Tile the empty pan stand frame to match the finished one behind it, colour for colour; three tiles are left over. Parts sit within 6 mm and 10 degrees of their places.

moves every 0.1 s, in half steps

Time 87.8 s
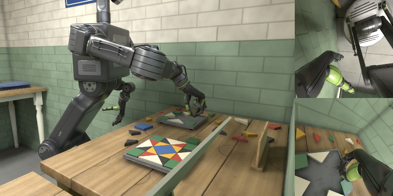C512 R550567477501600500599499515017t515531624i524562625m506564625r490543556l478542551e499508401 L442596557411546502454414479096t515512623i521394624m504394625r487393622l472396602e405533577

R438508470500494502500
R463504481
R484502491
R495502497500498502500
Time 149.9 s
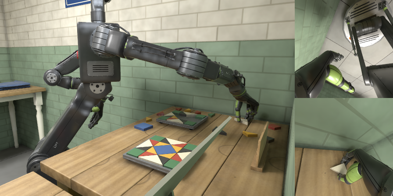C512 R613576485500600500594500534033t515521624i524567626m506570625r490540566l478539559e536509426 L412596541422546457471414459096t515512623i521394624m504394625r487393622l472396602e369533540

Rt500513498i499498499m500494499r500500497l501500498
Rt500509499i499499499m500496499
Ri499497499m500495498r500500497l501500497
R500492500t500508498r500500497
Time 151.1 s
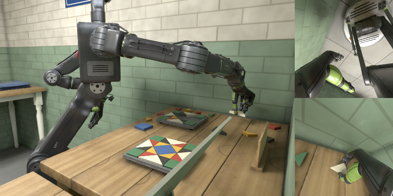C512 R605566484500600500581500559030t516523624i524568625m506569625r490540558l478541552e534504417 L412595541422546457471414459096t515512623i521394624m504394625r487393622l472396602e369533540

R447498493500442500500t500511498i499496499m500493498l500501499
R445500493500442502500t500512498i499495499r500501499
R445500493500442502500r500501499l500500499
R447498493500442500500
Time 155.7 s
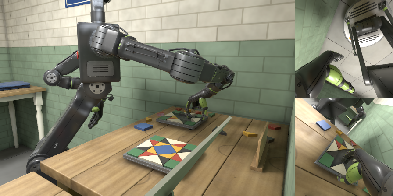C512 R555571476500600500419500559043t515518625i524575625m506576626r490541563l478540557e530510410 L411596541422546457471414459096t515512623i521394624m504394625r487393622l472396602e369533540

Rr500500502
hold
Rr500499501l501500501
Rr500499501
Rl501500501
R500492502r500500501
R500484502t500495499i500506500m500505499
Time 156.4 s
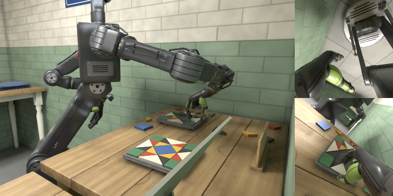C512 R555571476500600500419500559043t515518625i524575625m506576626r490540566l479539559e530510410 L411596541422546457471414459096t515512623i521394624m504394625r487393622l472396602e369533540

R502480500500502500500t500485499i500516500m500515499
R507482496500504498500t500486500m500514500
R515488493498508498500i500509500
R524496487497514497500
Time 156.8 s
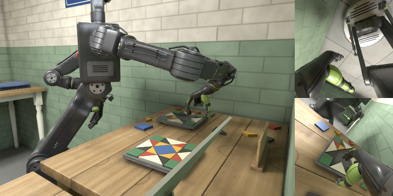C512 R557567475501600499422501563072t515504624i524591625m506590625r490540566l479539559e529509409 L411596541422546457471414459096t515512623i521394624m504394625r487393622l472396602e369533540

R550500469498530492500t500499500
R578500452499546486500
R590498444499554484500
R594498441500558482500e486488474
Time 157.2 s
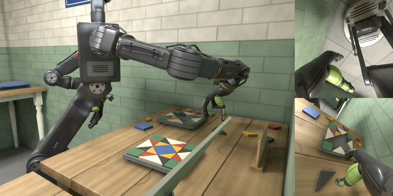C512 R575567464510599496449508586072t515503624i524591625m506590626r490540566l479539560e527507404 L411595541422546457471414459096t515512623i521394624m504394625r487393622l472396602e369533540

R594498443502558479500e487488476
R594498443502556479500e490490482
R596498442504556481500
R596498442507556478500
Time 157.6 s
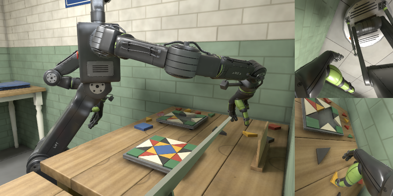C512 R596567450522597492492510599072t515503624i524591625m506590626r490540566l479539560e525506400 L411596541422546457471414459096t515512623i521394624m504394625r487393622l472396602e369533540

R596502442507554476500
R592504445509552477500
R577504457508544482500
R558506467507534484500
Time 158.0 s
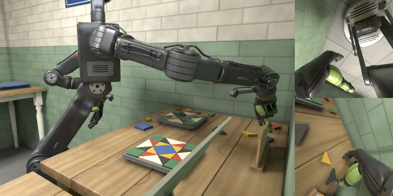C512 R615568438532594488529503596072t515503624i524591625m506590626r490540566l479539560e525508401 L412595541422546457471414459096t515512623i521394624m504394625r487393622l472396602e369533540

R537502482504520489500
R517500492501510494500
hold
R500500502
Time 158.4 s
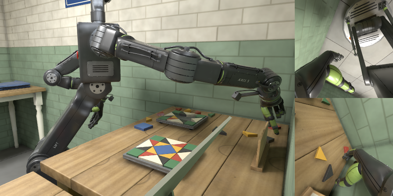C512 R619569436535593486536500593072t515503624i524591625m506590626r490540566l479539560e525509402 L411596541422546457471414459096t515512623i521394624m504394625r487393622l472396602e369533540

hold
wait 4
R498496502
hold
hold
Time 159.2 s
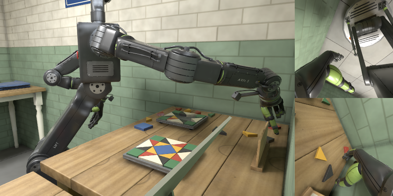C512 R619569436535593486536500593072t515503624i524591625m506590626r490540566l479539560e525509402 L411595541422546457471414459096t515512623i521394624m504394625r487393622l472396602e369533540

hold
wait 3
R500514500500504500500
R501528496500508500500
R502530498
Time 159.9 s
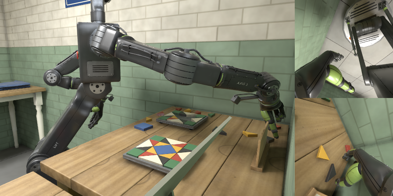C512 R619573435534593485539500592072t515503624i524591625m506590626r490540566l479539560e525510402 L411596541422546457471414459096t515512623i521394624m504394625r487393622l472396602e369533540

R500526500
R498518502
R499510504
R496504509
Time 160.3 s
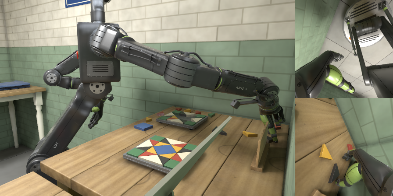C512 R619576436535593485539500592072t515503624i523590625m506590626r490540566l479539560e525512403 L411595541422546457471414459096t515512623i521394624m504394625r487393622l472396602e369533540

R492504512500500500500i500501500
R491504514e499492494
R489504517
R488504519
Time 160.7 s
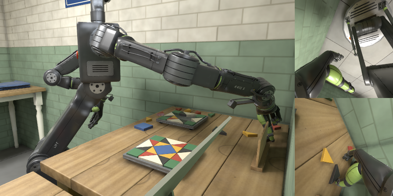C512 R617576438535593486540499592072t515503624i523590625m506590626r490540566l479539560e524511402 L411595541422546457471414459096t515512623i521394624m504394625r487393622l472396602e369533540

R488502519
R492502512i502502500
hold
R500500500i502502500
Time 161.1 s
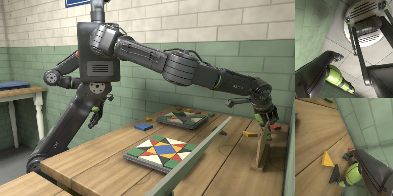C512 R616576440535593486540499592072t515503624i523590625m506590626r490540566l479539560e524511401 L411596541422546457471414459096t515512623i521394624m504394625r487393622l472396602e369533540

R502498498i502502500
hold
R500498502
Ri501500500
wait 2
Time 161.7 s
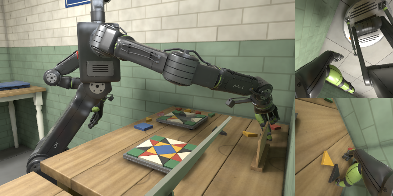C512 R616576440535593486539500592073t515503624i525592625m506590626r490540566l479539560e524511402 L411595541422546457471414459096t515512623i521394624m504394625r487393622l472396602e369533540

R500492502i500499500
R500482502t500506500i499494500m500494500
R500472500500502500500t500512500i499488500m500488500
R498468500500504500500t500512500i499488500m500488500
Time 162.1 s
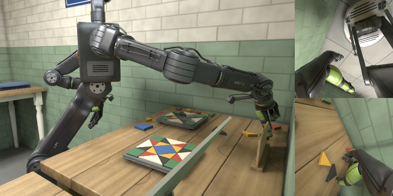C512 R616572440534593485540500592057t515511625i524583625m506582626r490540566l479539560e524509401 L411595541422546457471414459096t515512623i521394624m504394625r487393622l472396602e369533540

R496466501502508500500t500511500i500488500m500488500
R496470501504516499500t500510500i500490500m500494500
R495482497508532500500i500495500m500494500
R495492497514548499500t500502500i500496500m500496500
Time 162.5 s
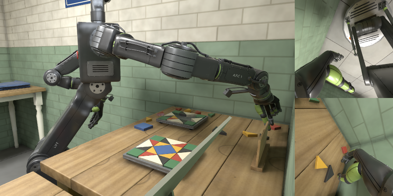C512 R615567439532593483557495582036t515522625i524573625m506573626r490540566l479539560e522506397 L411595541422546457471414459096t515512623i521394624m504394625r487393622l472396602e369533540

R495498495516554501500m500498500
R493498495517558502500t500501500m500499500e487506488
R493498495517560504500t500504499i500498499m500498499r500500499
R494498493518560506500t500502500i499500500m500499500r500499500
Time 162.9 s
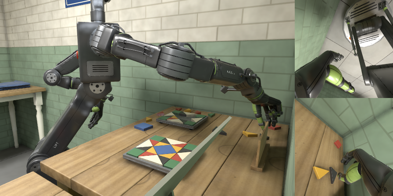C512 R613567437522596484586488549032t515523624i524570625m506570625r490540566l479539559e519506394 L411595541422546457471414459096t515512623i521394624m504394625r487393622l472396602e369533540

R496498491520562508500i500501500r500499500
R496498493521562510500i500501500r500500501
R494502493519560512500
R494508493519558514500r500501500
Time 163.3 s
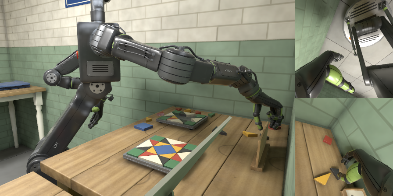C512 R612568435508599492600492503033t515523625i524571625m506570626r490540567l479539560e520509396 L411596541422546457471414459096t515512623i521394624m504394625r487393622l472396602e369533540

R496508493517550513500
R497506495512538510500
R497504497508524507500
R498502500505512505500
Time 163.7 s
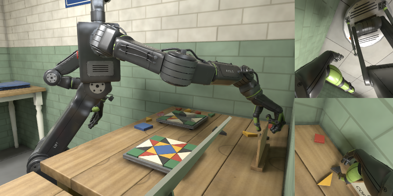C512 R611570434501600500597499478033t515523625i524571625m506570626r490540566l479539560e522511399 L411595541422546457471414459096t515512623i521394624m504394625r487393622l472396602e369533540

hold
hold
hold
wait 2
R501510504500508500500
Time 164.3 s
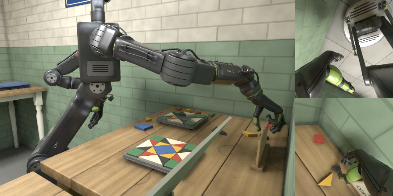C512 R611570434500600500597500476033t515523625i524571625m506570626r490540566l479539560e522511399 L411595541422546457471414459096t515512623i521394624m504394625r487393622l472396602e369533540

R500522508500514500500
R499526506498510500500
R499524504
R500516502e503500503
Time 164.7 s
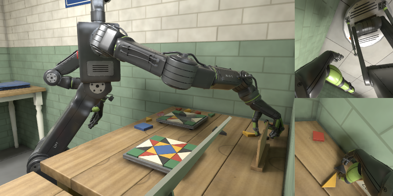C512 R611576435499600500595500470033t515523625i524571625m506570626r490540566l479539560e523513402 L411596541422546457471414459096t515512623i521394624m504394625r487393622l472396602e369533540

R500508502t500506500i500497501m500494500
hold
Ri500496500m500494500
Rt500505500i500494500m500494500
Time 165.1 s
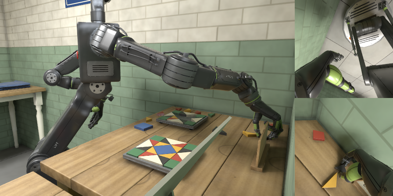C512 R611576435500600500595500470024t515528625i524568626m506565626r490540566l479539560e523513402 L411595541422546457471414459096t515512623i521394624m504394625r487393622l472396602e369533540

Rt500502500i500494500m500499500
Rt499500500i500494500m500500499
Ri500494500
Rt500504499i500498499m500497499
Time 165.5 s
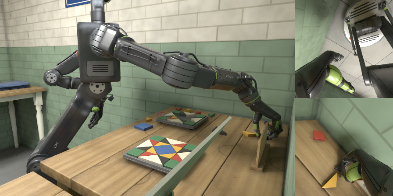C512 R611576435500600500595500470020t515527625i524561626m506564625r490540566l479539560e523513402 L411595541422546457471414459096t515512623i521394624m504394625r487393622l472396602e369533540

Rt501510498i499498499m500495499r500500498l500500499
Rt501512497i499498498r500500497l500500497
Ri499496499m500495499
R500492500t501509498m500495498r500500497l501500497
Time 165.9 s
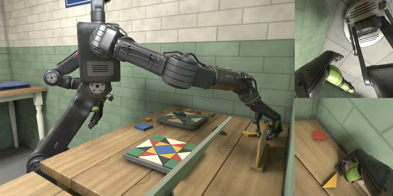C512 R611576435500600500595500470018t515530624i524562626m506564626r490540563l479539557e523513402 L411596541422546457471414459096t515512623i521394624m504394625r487393622l472396602e369533540

R498482502m500494498r500500497l501501498
R499472504500498500500l501501498
R497466505500496500500t501510498r500500497l500500498
R492462508500492500500t501510497l500500498
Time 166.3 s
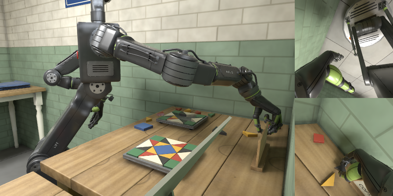C512 R610570436500600500596500472018t515530625i524562626m506563626r490540560l479540554e523511400 L411595541422546457471414459096t515512623i521394624m504394625r487393622l472396602e369533540

R485464514500484500500r500501497l500500498
R470478529500468500500i499495498r500501497l500501498
R454492543500452500500t501510497m500494497l500501498
R445500549500444500500r500501498
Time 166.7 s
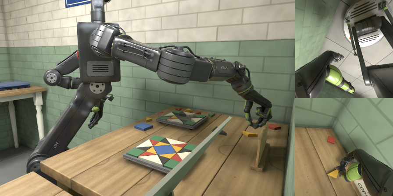C512 R602566443500600500600500500017t516530624i524561625m507563625r490541557l478541552e519509395 L411596541422546457471414459096t515512623i521394624m504394625r487393622l472396602e369533540

R443500549500440500500t501512497m499493497l500501499
R444498551500440500500r499501499
R444500553500440502500r499502499e486486483
R444500553500440502500
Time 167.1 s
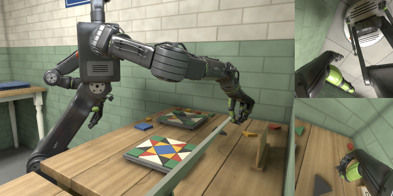C512 R590566454500600500589500545017t516530624i524562625m506563625r490543556l478542551e515507390 L411596541422546457471414459096t515512623i521394624m504394625r487393622l472396602e369533540

R446498551500440500500
R446500551500440500500
R446500551500442502500
R444500553500440502500
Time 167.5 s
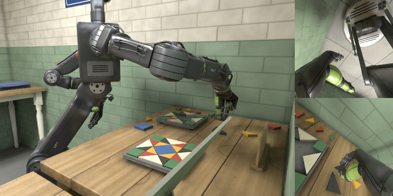C512 R577566465500600500561500580017t516530624i524562625m506563625r490543556l478542551e514506389 L411596541422546457471414459096t515512623i521394624m504394625r487393622l472396602e369533540

R446498553500440502500
R446498551500440502500
R446500551500440500500
R444504551500440500500
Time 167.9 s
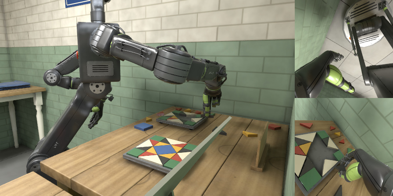C512 R565566476500600500519500598017t516530624i524562625m506563625r490543556l478542551e517508393 L411595541422546457471414459096t515512623i521394624m504394625r487393622l472396602e369533540

R448506550500442500500e522512528
R456506542500452500500t499512497e522508528
R468504532500464502500
R480504519500478502500
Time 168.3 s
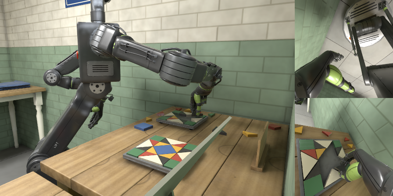C512 R556568484500600500485500599017t515530624i524561625m506563625r490543556l478542551e521511398 L411596541422546457471414459096t515512623i521394624m504394625r487393622l472396602e369533540

R490502510500490500500
hold
hold
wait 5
R502500500
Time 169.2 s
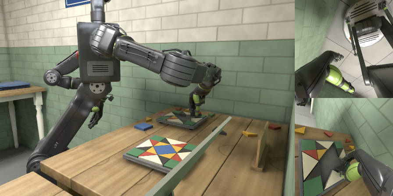C512 R555568485500600500483500599017t515530624i524561625m506563625r490543556l478542551e522511399 L411596541422546457471414459096t515512623i521394624m504394625r487393622l472396602e369533540

hold
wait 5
R500500502
R502502502500502500500
R502506502
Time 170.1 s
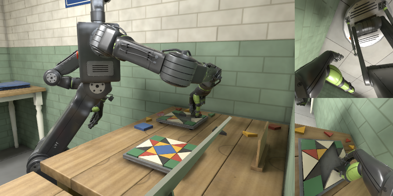C512 R556569484500600500484500599017t515530624i524561625m506563625r490543556l478542551e522511399 L411596541422546457471414459096t515512623i521394624m504394625r487393622l472396602e369533540

R500508502
R500506502
hold
R502500502
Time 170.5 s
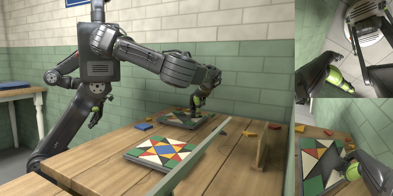C512 R556570484500600500484500599017t515530624i524561625m506563625r490543556l478542551e522512399 L411596541422546457471414459096t515512623i521394624m504394625r487393622l472396602e369533540

R506500501
R508500500
R509498502t501509498i499496499m500494498
Rt500503499i500499499m500498499
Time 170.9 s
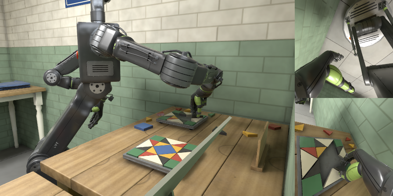C512 R557570484500600500484500599017t515530624i524561625m506563625r490543556l478542551e522512400 L411596541422546457471414459096t515512623i521394624m504394625r487393622l472396602e369533540

Rt500499500i500501500m500501500
R500500502t500497500i500503500m500503500
Rt500495500i500505500m500505500
Rt500495500i500507500m500506500r500498504l501498503
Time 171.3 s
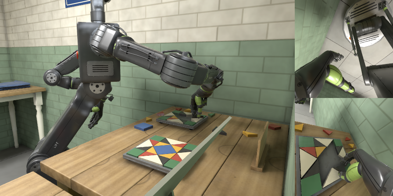C512 R558570484500600500484500599023t515527625i524564625m506566625r490543556l478542551e522512400 L411596541422546457471414459096t515512623i521394624m504394625r487393622l472396602e369533540

Rt500495500i500505500r500499503l500499503
Rm501502500r500498507l501498505
Rm501500500r500499504l500499503
hold
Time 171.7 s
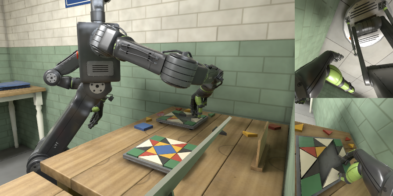C512 R558570484500600500484500599032t515523624i524569625m506570625r490541562l478540556e522512400 L411596541422546457471414459096t515512623i521394624m504394625r487393622l472396602e369533540

Rr500500502l500500502
Rt500500499r500500502
Rr500500502
Rt500501500r500500502l501500502
hold
R500498502t500501501
R500490502r500499501
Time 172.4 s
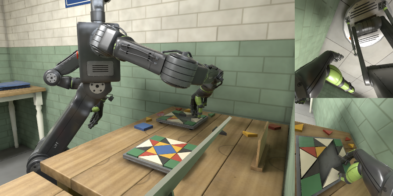C512 R558570484500600500484500599031t515523624i524569625m507570625r490541565l479539559e522512400 L411596541422546457471414459096t515512623i521394624m504394625r487393622l472396602e369533540

R501484504t500496500i500504500m500504500
R503484516500502500500
R510488535500504500500
R520492565498508500500
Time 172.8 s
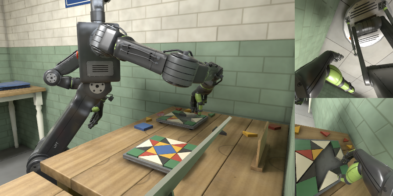C512 R559567488500600501485499599038t515520624i524573625m507573625r490540566l479539559e524512402 L411595541422546457471414459096t515512623i521394624m504394625r487393622l472396602e369533540

R526498593498510500500
R529504606500512500500e543508585
R531508606500514500500e538506588
R526508591500512498500e529504578
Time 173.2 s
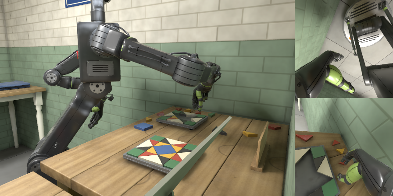C512 R565568510499600500494500600039t515520624i524573625m507573625r490540566l479539559e533514420 L411595541422546457471414459096t515512623i521394624m504394625r487393622l472396602e369533540

R519508568502508498500
R513504540
R506500519
R501500506500502500500
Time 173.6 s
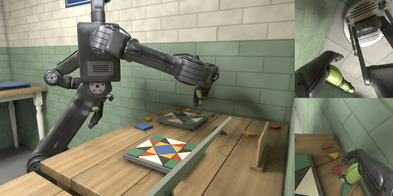C512 R568569520500600500498500600039t515520624i524573625m507573625r490540566l479539559e536515430 L411596541422546457471414459096t515512623i521394624m504394625r487393622l472396602e369533540

hold
hold
hold
hold
R500510500
